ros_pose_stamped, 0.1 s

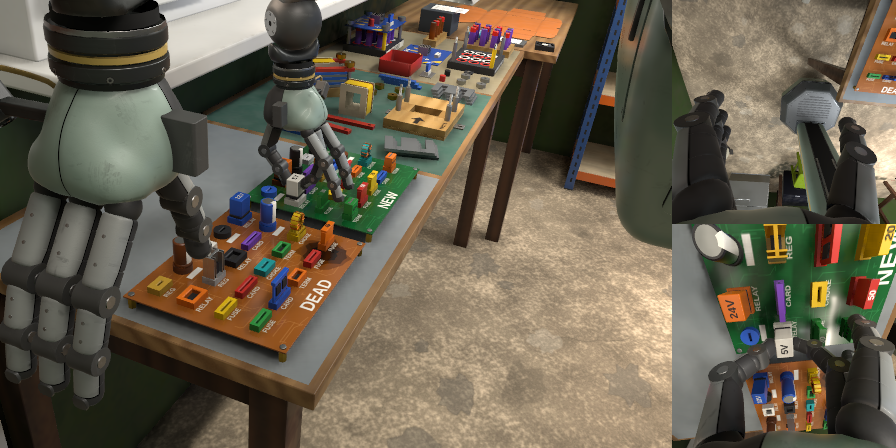R 512 -260 41, -6 0 -100, -100 2 6, 13, tips 0 -16 143, 23 77 145, 0 14 145, -23 79 145. L 398 270 216, 0 0 -100, 0 -100 0, 126, tips 0 76 145, 23 -74 147, 0 -74 147, -23 -74 147. Base. Camera 179 535 471, 27 -82 -51, -93 -36 8
right_pose: {position: {x: 0.5123, y: -0.2600, z: 0.0415}, orientation: {x: 0.700, y: -0.713, z: -0.022, w: 0.024}}
right_gripper: {position: 0.0125}
right_thumb: {thumb_x: 0.0000, thumb_y: -0.0158, thumb_z: 0.1430}
right_index: {index_x: 0.0230, index_y: 0.0775, index_z: 0.1455}
right_middle: {middle_x: 0.0000, middle_y: 0.0144, middle_z: 0.1453}
right_ring: {ring_x: -0.0230, ring_y: 0.0788, ring_z: 0.1451}
left_pose: {position: {x: 0.3978, y: 0.2698, z: 0.2161}, orientation: {x: 1.000, y: 0.000, z: -0.001, w: 0.000}}
left_gripper: {position: 0.1261}
left_thumb: {thumb_x: 0.0000, thumb_y: 0.0757, thumb_z: 0.1449}
left_index: {index_x: 0.0230, index_y: -0.0740, index_z: 0.1466}
left_middle: {middle_x: 0.0000, middle_y: -0.0740, middle_z: 0.1466}
left_ring: {ring_x: -0.0230, ring_y: -0.0740, ring_z: 0.1466}
base: {forward: 0.0000, left: 0.0000, turn_left: 0.000}

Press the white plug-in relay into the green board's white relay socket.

right_pose: {position: {x: 0.5135, y: -0.2608, z: 0.0276}, orientation: {x: 0.700, y: -0.713, z: -0.023, w: 0.025}}
right_gripper: {position: 0.0000}
right_thumb: {thumb_x: 0.0000, thumb_y: 0.0141, thumb_z: 0.1255}
right_index: {index_x: 0.0230, index_y: 0.0771, index_z: 0.1456}
right_middle: {middle_x: 0.0000, middle_y: -0.0301, middle_z: 0.1131}
right_ring: {ring_x: -0.0230, ring_y: 0.0787, ring_z: 0.1451}
left_pose: {position: {x: 0.3987, y: 0.2695, z: 0.2159}, orientation: {x: 1.000, y: 0.000, z: -0.001, w: 0.000}}
base: {forward: 0.0000, left: 0.0001, turn_left: 0.000}
